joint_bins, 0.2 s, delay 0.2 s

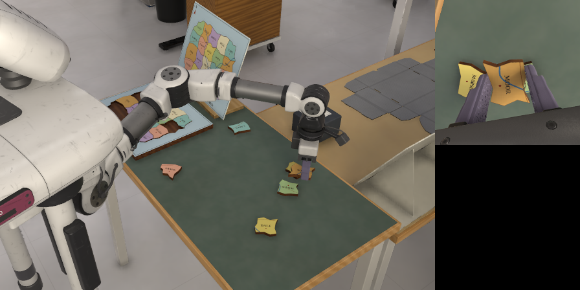R joints -14 102 92 82 79 90 -5, 760 -272 71, 1 -1 -100, -89 -46 0, 42. Torso joints 574. Base. Camera -172 -760 973, 59 51 -62, 65 -76 -1

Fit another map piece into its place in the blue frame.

101 131 127 147 124 123 84 75 128 128 128 128
